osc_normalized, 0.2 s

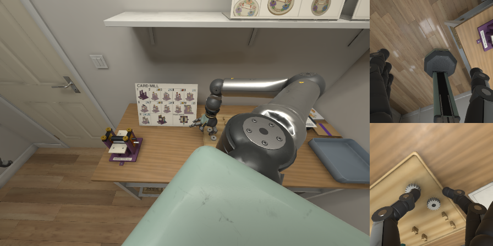R 273 -529 89, 3 0 -100, 100 8 3, 36, tips 0 -28 145, 23 102 129, 0 26 147, -23 102 129. L 594 191 372, 0 0 -100, 0 -100 0, 126, tips 0 76 145, 23 -74 147, 0 -74 147, -23 -74 147. Base. Head -54 48. Camera 100 -66 703, 39 -54 -75, -81 -59 0

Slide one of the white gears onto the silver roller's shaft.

[-0.196, -0.154, -0.035, -0.009, -0.001, -0.023, 0.43, 0.000, 0.000, 0.000, 0.000, 0.000, 0.000, 0.000, 0.000, 0.000, 0.000, 0.000, 0.000, 0.000, 0.000, 0.000, 0.000, 0.000, 0.000, -1.00, 0.000, 0.000, 0.000, 0.000, 0.000, 0.000, 0.000, 0.000, 0.000, 0.000, 0.000, 0.000, 0.000, 0.000, 0.000, 0.000, 0.000]
